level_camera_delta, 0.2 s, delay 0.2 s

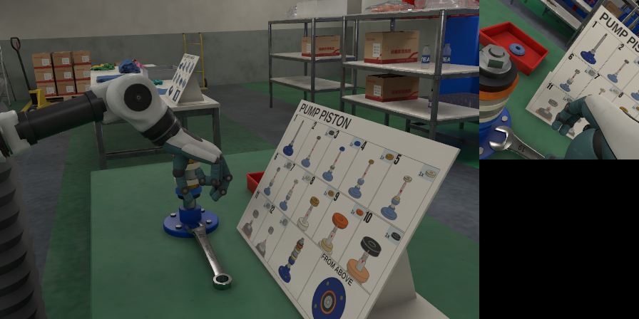R -81 294 767, 0 100 4, 96 -1 29, 33, tips 14 23 124, 23 71 125, 7 71 125, -10 41 66, -21 39 60. Base. Camera 1209, -1 29 96, 100 4 0

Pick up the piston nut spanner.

R512553463502496498499t500500500i500500500r500500500l499500500 B500500500
